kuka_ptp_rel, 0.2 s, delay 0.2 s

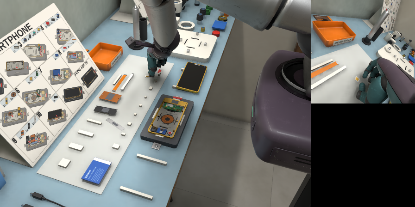R joints -1 74 -36 99 -17 -16 84, 506 -283 23, 11 5 -99, 41 -91 0, 5, tips 18 33 106, 18 61 108, 6 43 74, -10 40 66, -21 39 60. Torso joints 856. Camera 189 556 674, 25 -71 -66, -94 -34 1

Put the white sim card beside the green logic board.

PTP_REL {A1 -0.34, A2 2.86, A3 0.38, A4 -4.43, A5 3.85, A6 5.43, A7 2.38}
